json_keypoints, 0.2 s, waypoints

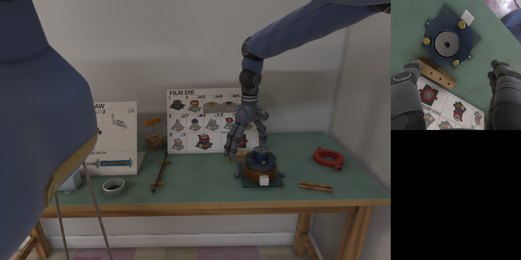R 657 -481 938, -1 -1 -100, -67 74 0, 152, tips 0 -91 177, 15 90 179, -15 90 178. Base. Camera -254 -434 1410, 90 15 -41, 15 -99 -4
{"arm": {"points": [657.6, -480.8, 1058.2, 714.6, -545.4, 938.2, 599.1, -417.5, 938.2], "thumb": [0.0, -91.0, 176.8], "index": [15.2, 90.0, 178.6], "middle": [-15.2, 89.9, 178.3]}, "base": [0.0, 0.0, 0.000]}

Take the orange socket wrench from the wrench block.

{"arm": {"points": [658.3, -479.9, 1058.8, 715.0, -544.6, 938.7, 600.1, -416.3, 938.9], "thumb": [0.0, -89.4, 176.7], "index": [15.2, 87.8, 178.5], "middle": [-15.2, 87.7, 178.3]}}
